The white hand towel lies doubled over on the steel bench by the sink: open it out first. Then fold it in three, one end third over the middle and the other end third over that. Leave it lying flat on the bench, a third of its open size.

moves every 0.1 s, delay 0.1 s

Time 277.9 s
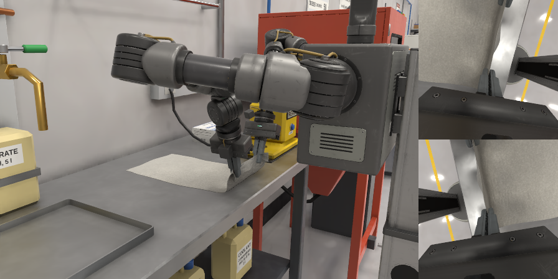C513 R537583541483594470414500550003e565489614 L519583510517594529586500449003e462498453

R453500525 L452500525e497503487
R455509525 L454509525e498509496
R461519522 L461519521e498514501
R468524518 L468524518
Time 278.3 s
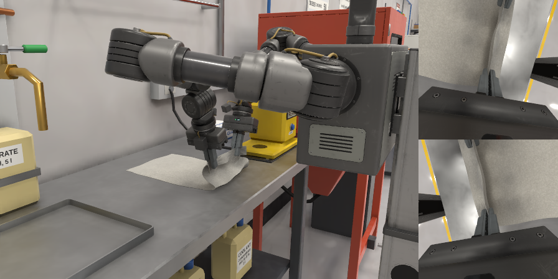C513 R519581550483594470414500551003e565489615 L501581520518594529586500449003e461498448

R474522515e488514494 L474522514
R479516511e490511495 L479516511
R487509507e494506497 L487508506
hold
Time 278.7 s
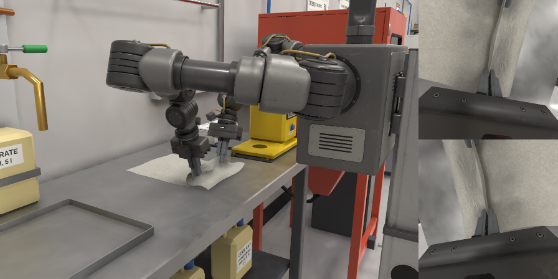C513 R508589556483594470414500551003e561495613 L490589526518594529586500449003e461504449

L500501500
L501500500
hold
hold
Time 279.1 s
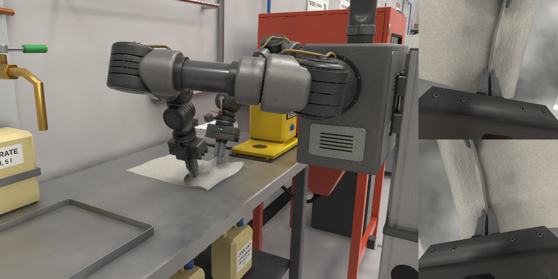C513 R507590557482594471414500551003e561495613 L489590526517594530586500449003e461504450

R496500502500500500517 L496500502500500500517
R493499504500500500531 L493499505500500500531
R491497505 L491497506
R492495505500500500519 L492495505500500500522
